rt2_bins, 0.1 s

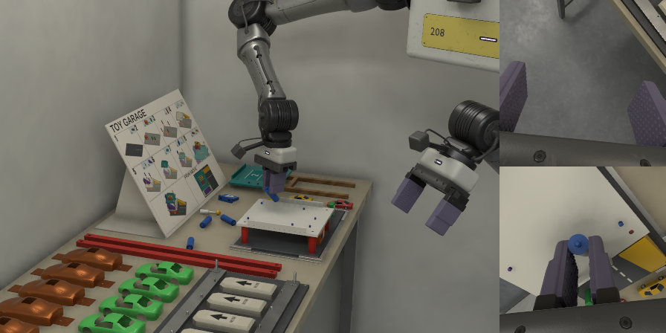R 299 -339 120, 5 -2 -100, -6 -100 2, 14. L 465 197 262, 54 -19 -82, -34 -94 0, 94. Base. Camera 1451 893 724, -62 -72 -31, -76 65 2

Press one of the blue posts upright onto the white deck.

0 131 142 129 126 102 122 255 128 128 128 128 128 128 0 128 128 128
